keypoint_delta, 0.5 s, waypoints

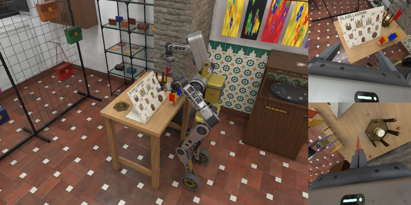R 132 970 1896, 0 100 -1, -67 1 74, 2. L 79 817 1271, -41 63 66, 88 9 46, 110. Base. Camera 1223, 0 59 81, 100 1 0

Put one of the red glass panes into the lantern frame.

R482500555500500509500500495 L500500500 B500500500
